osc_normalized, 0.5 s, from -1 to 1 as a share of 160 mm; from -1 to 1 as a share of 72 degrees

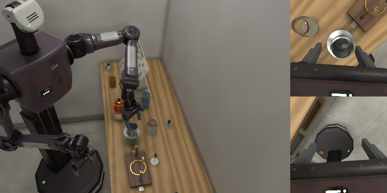R 364 -90 101, 0 0 -100, 0 -100 0, 110. L 435 243 167, 24 -3 -97, -13 -99 0, 80. Base. Camera 868 -423 1211, -34 61 -72, 84 55 6

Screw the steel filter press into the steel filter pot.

[0.002, 0.001, -0.001, 0.000, 0.000, 0.000, -1.00, 0.313, 0.519, -0.008, 0.006, 0.115, 0.058, -0.28, 0.000, 0.000, 0.000]
